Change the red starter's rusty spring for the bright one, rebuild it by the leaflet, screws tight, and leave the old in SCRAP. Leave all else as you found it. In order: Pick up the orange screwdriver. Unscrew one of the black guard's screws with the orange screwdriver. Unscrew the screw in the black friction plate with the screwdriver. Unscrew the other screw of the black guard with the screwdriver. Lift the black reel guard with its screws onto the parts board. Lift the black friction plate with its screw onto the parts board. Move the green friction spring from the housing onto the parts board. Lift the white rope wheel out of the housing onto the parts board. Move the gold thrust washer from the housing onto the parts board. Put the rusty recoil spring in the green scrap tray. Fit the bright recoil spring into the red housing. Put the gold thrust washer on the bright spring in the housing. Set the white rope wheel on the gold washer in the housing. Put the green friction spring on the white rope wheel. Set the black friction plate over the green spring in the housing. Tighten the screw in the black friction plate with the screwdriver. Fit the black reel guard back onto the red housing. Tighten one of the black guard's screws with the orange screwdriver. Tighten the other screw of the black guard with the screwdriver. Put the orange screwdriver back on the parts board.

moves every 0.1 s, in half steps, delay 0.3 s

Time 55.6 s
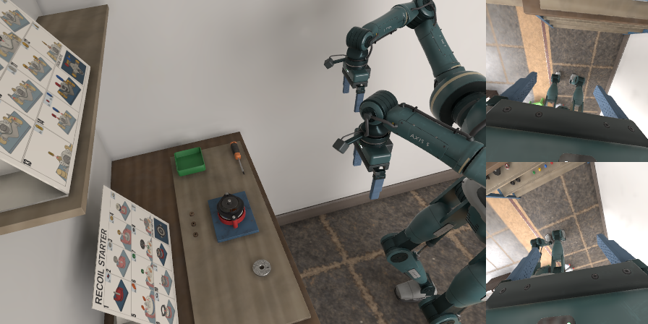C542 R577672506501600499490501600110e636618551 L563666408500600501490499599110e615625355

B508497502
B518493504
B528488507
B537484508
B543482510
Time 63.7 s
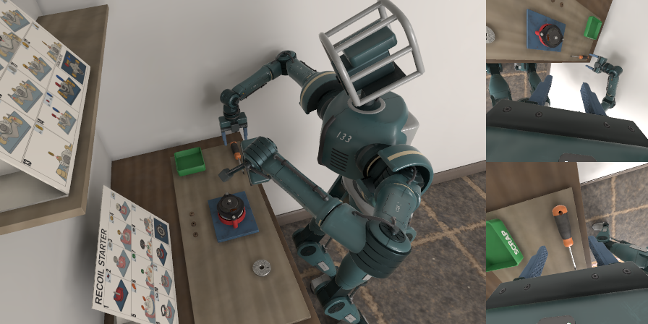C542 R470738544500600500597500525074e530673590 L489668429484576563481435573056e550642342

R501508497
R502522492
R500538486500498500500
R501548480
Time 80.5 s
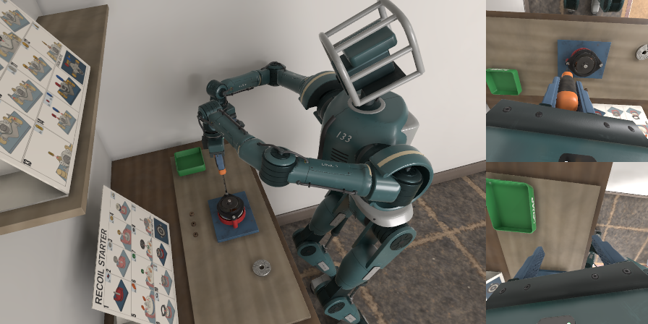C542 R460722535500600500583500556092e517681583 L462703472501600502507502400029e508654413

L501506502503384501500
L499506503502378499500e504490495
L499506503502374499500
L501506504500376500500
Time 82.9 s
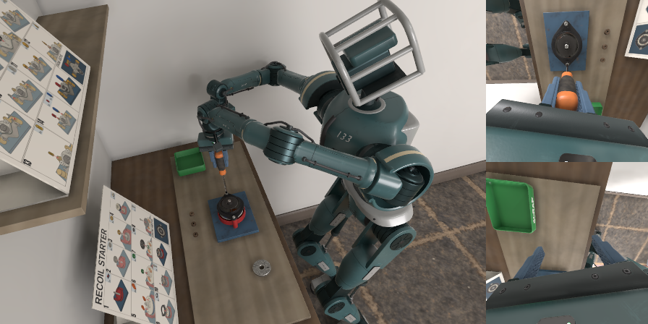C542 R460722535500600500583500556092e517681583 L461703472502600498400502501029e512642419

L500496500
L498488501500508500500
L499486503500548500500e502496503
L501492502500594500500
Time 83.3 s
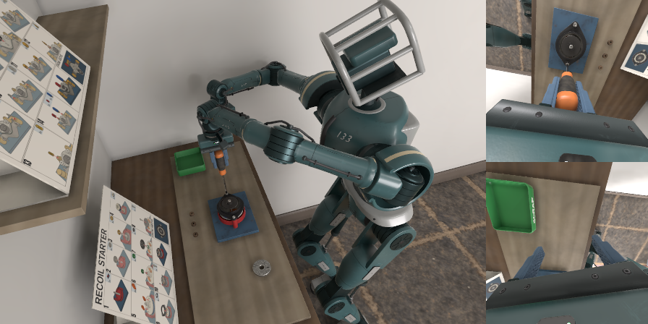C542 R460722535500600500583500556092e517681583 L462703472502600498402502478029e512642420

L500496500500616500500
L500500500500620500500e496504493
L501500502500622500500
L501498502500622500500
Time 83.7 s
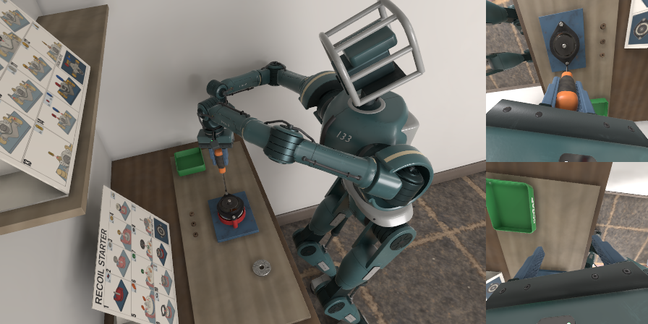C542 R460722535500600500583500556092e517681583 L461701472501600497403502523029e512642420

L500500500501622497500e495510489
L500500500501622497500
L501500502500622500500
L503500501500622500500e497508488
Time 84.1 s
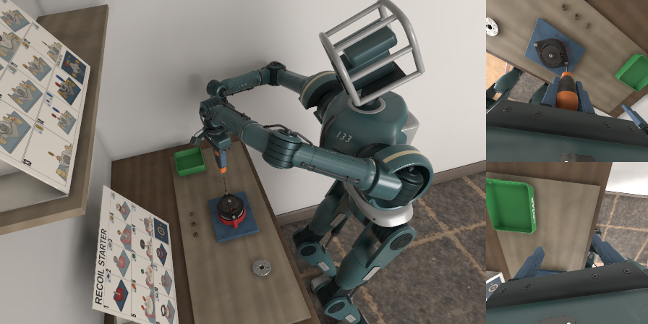C542 R460722535500600500583500556092e517681583 L462701473498600498456501590029e511643417

L502500499500622500500
L500498500500622500500
L502500499499622498500e494512492
L502500499499622498500
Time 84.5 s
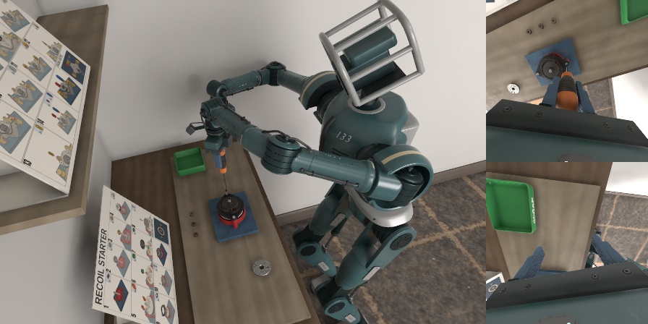C542 R460722535500600500583500556092e517681583 L462701472497600500541501591029e510645415

L500500500500622500500e497510492
L500500500500622500500
L502498499500622500500
L501500497500622500500e498510497
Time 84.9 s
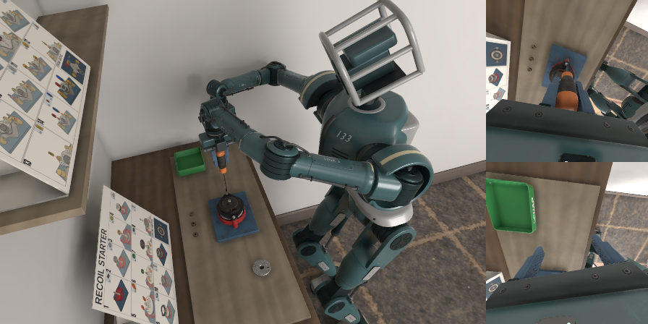C542 R460722535500600500583500556092e517681583 L462701472498600502597501526029e509648413

L499500498500622500500
L498500501500620500500
L498500501500622500500e498508508
L499500498500616500500
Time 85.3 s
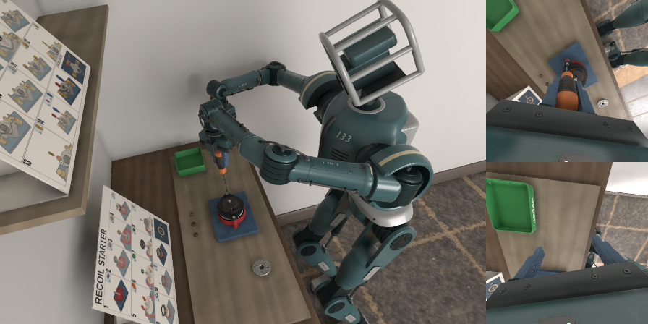C542 R460722535500600500583500556092e517681583 L462701472500600503581502441029e509651412

L499506498500574500500
L500512500
L500512500500504500500
L500510500500492500500
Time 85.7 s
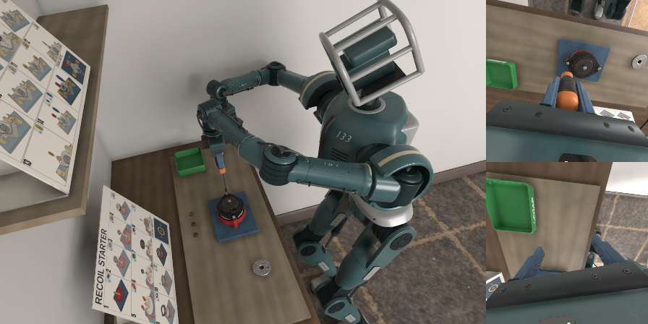C542 R460722535500600500583500556092e517681583 L462701472502600502511502401029e508653413

L501506502500452500500
L501506502500406500500e501492494
L501504502501382502500
L501504502501378502500
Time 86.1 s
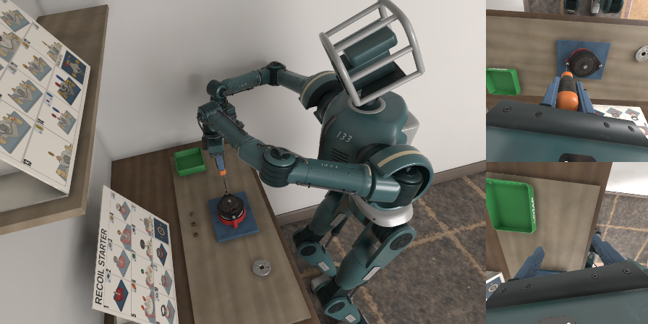C542 R460722535500600500583500556092e517681583 L462703472502600502512501401029e508654413

L499504503502376499500e504488495
L499504503502376499500
L501504504501378502500
L501504504501378502500e504486502
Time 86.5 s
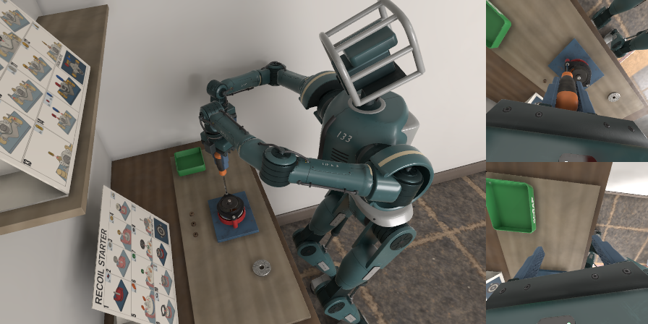C542 R460722535500600500583500556092e517681583 L462703472500600502581502442029e508653412

L499504503503376501500
L499504503503376501500
L499504503503376501500e501490509
L498504504503376501500
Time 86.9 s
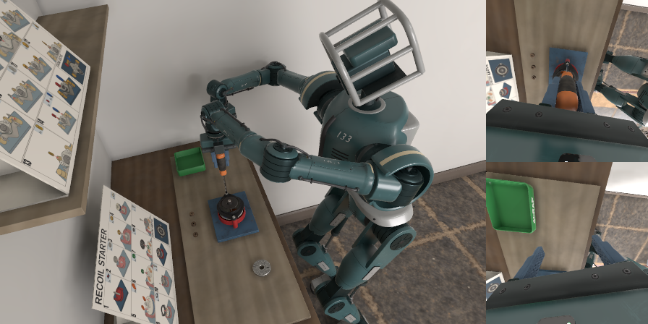C542 R460722535500600500583500556092e517681583 L462703472498600501597502525029e509650412

L498504504503378501500e503488515
L499504503501376502500
L499504503501376502500
L498504501501376502500e505492511
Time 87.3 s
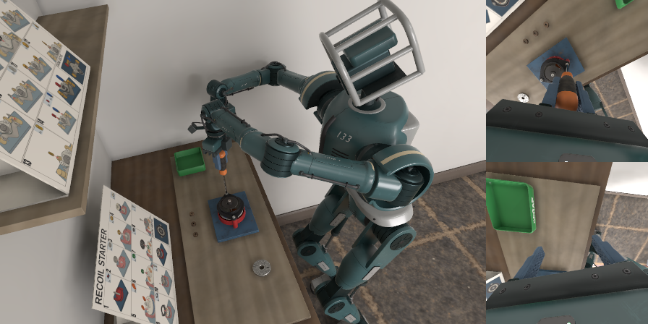C542 R460722535500600500583500556092e517681583 L462703472497600499541502591029e510647414

L498504501503378501500
L498504501501376502500e505490511
L498506501501376502500
L498506501501376502500e506490508
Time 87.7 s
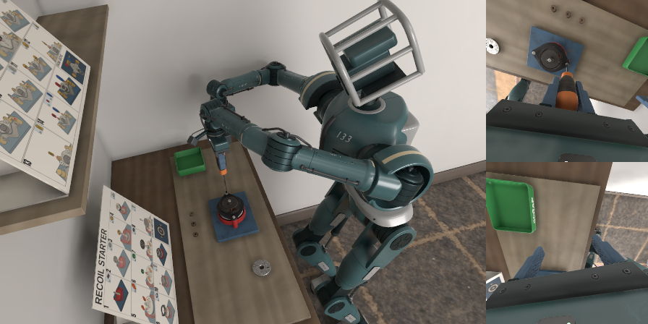C542 R460722535500600500583500556092e517681583 L462703472499600497466502594029e511645417

L500506500501378502500
L500506500501386502500
L500506500501424502500
hold
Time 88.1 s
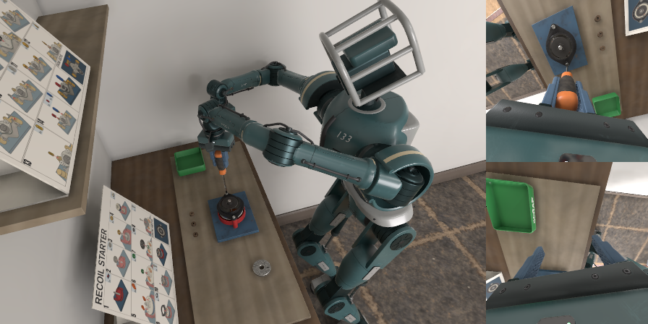C542 R460722535500600500583500556092e517681583 L461703472501600497403502522029e512643419

L499506503500494500500
hold
hold
L500496500
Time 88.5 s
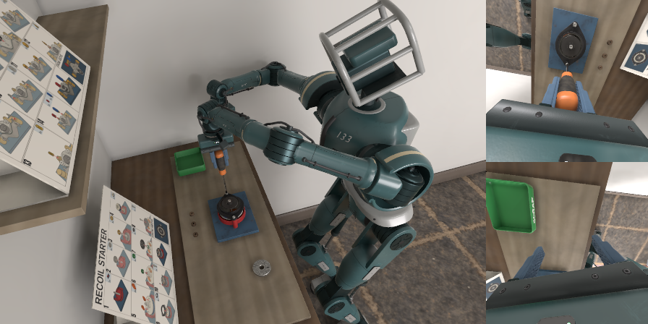C542 R460722535500600500583500556092e517681583 L462703472502600498402502479029e512642419

L498488501500508500500
L498486501500548500500e502492503
L501492502500594500500e500496500
L501496502500618500500e497504492
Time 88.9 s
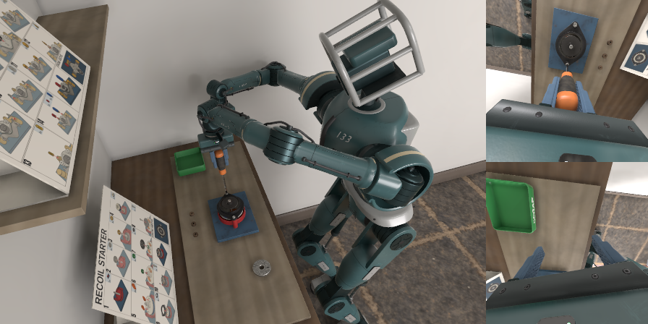C542 R460722535500600500583500556092e517681583 L461702472502600498402502479029e512642419

L500498500502622499500
L500500500501620497500e496508491
L500500500500622500500
L501500502500620500500
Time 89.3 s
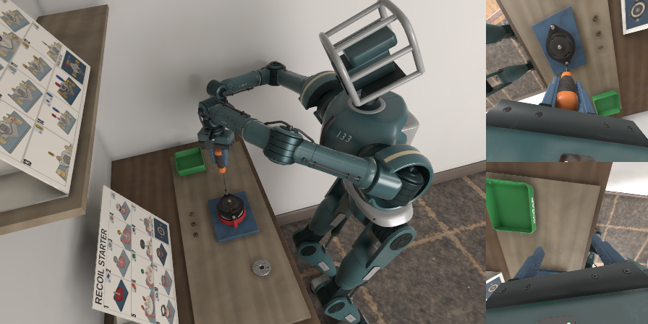C542 R460722535500600500583500556092e517681583 L461701472500600497410501544029e512642419

L501500502500622500500e494510487
L501500502499622498500
L503498501500622500500e495508486
L502500499500622500500
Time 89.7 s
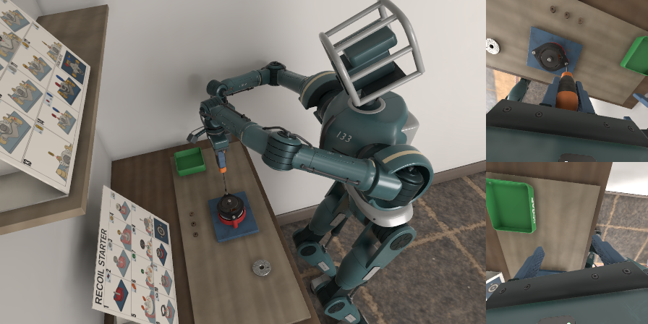C542 R460722535500600500583500556092e517681583 L462701473498600498477501597029e511644416

L501498497500620500500e495510489
L502500499499622498500
L500500500499622498500e497512495
L500500500500622500500
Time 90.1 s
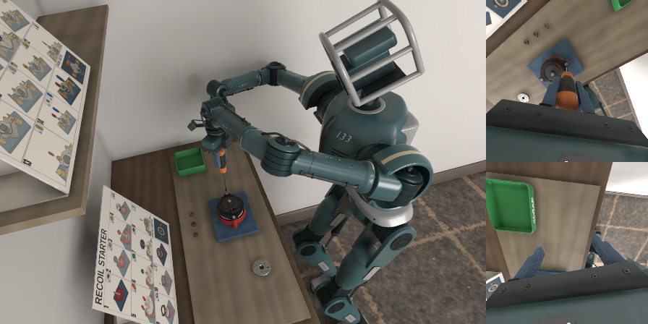C542 R460722535500600500583500556092e517681583 L462701473497600500551502586029e510646413

L500498500500624500500e498508497
L502500499500624500500
L500500500500622500500
L499500498500620500500e497514502
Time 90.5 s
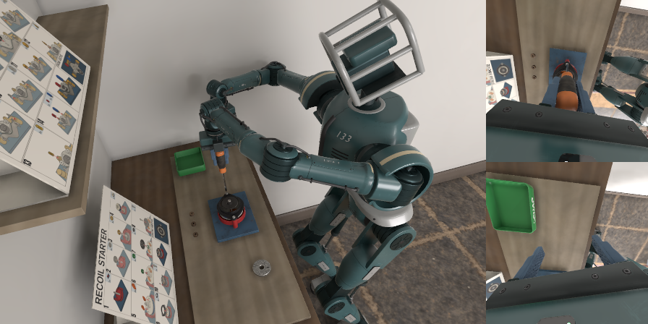C542 R460722535500600500583500556092e517681583 L462701472498600503600502504029e509649412

L499500498500620500500
L499498498500622500500e498506508
L500500500499614498500
L500506500500572500500
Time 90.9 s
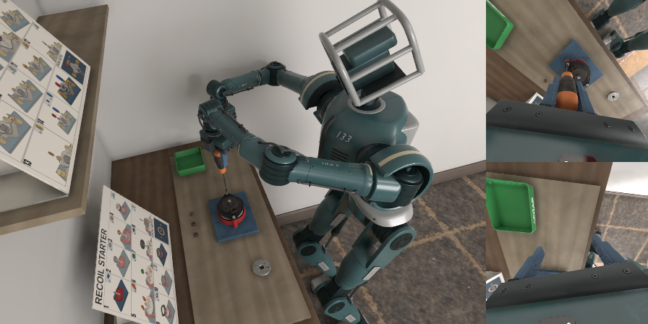C542 R460722535500600500583500556092e517681583 L462701472501600503566502425029e508652412

L500514500500528500500
L500512500
L500510500500492500500
L501506502500450500500e501494497
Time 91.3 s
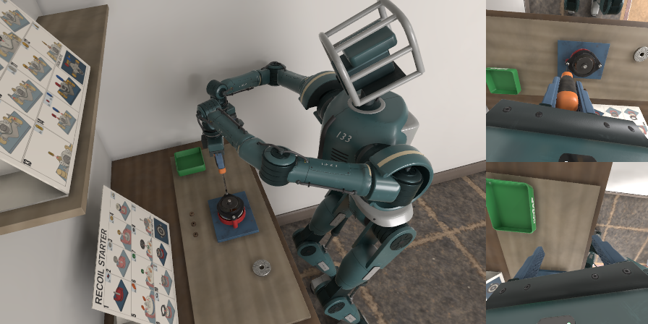C542 R460722535500600500583500556092e517681583 L462702472502600502507502400029e508654413

L501506502501406502500
L501502502501382502500
L501502502503378501500e500490490
L499504503502378499500
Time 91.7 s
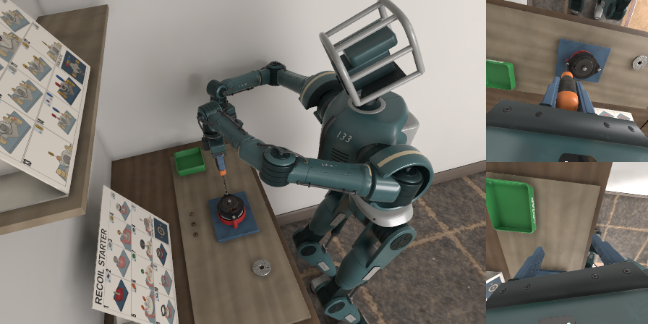C542 R460722535500600500583500556092e517681583 L462703472502600502529501404029e508654413

L499504503502378499500
L501504504501378502500e503488501
L499504503503378501500
L499504503503378501500e504486502
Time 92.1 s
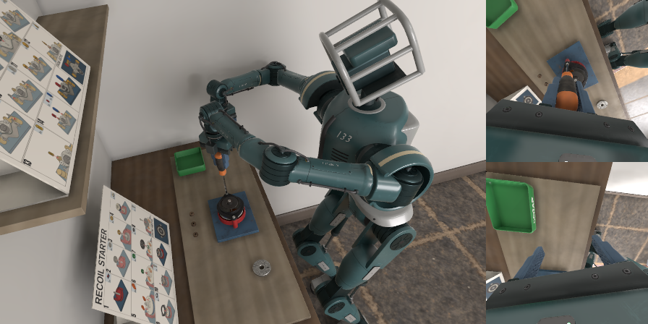C542 R460722535500600500583500556092e517681583 L462703472499600502592501462029e508652412

L499504503503380501500
L501504504503378501500
L498504504503378501500e504488509
L498504504503378501500
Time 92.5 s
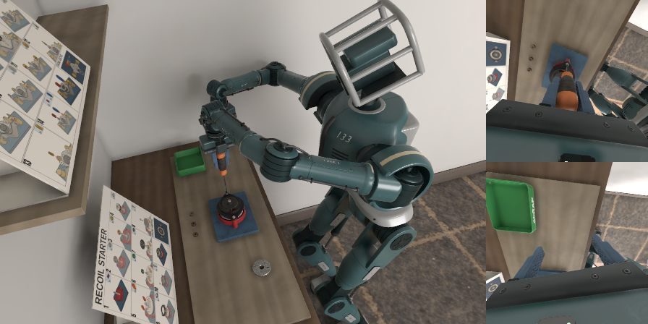C542 R460722535500600500583500556092e517681583 L462703472497600501588502547029e509649412

L498504504501378502500
L499504503501378502500e503490515
L498504501503378501500
L498504501503378501500e505490511
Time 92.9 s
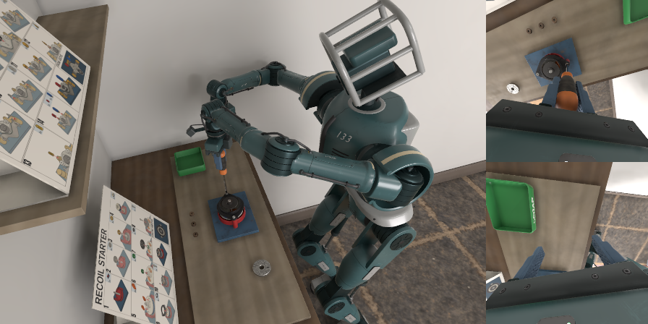C542 R460722535500600500583500556092e517681583 L462703472497600499530502595029e510647414

L498504501501378502500
L498504501501378502500
L498504501501378502500e503492508
L500504500501378502500
